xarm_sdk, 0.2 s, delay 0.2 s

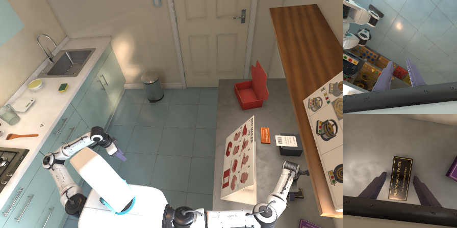R 371 -744 17, 0 -20 -98, -100 -1 0, 80. L 386 192 227, 10 -14 -98, 71 71 -3, 40. Base. Camera -182 -390 1279, 63 24 -73, 18 -97 -17
right.set_servo_cartesian([371.4, -743.7, 16.6, -179.9, -11.7, -89.7])
right.set_gripper_position(528)
left.set_servo_cartesian([386.3, 191.8, 226.8, -178.3, 10.0, 135.2])
left.set_gripper_position(263)
base.move(0.0, 0.0, 0.0)

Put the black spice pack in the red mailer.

right.set_servo_cartesian([371.3, -743.8, 18.1, -179.9, -11.8, -89.7])
right.set_gripper_position(336)
left.set_servo_cartesian([386.3, 191.9, 226.8, -178.2, 10.0, 135.2])
base.move(0.1, 0.0, 0.0)
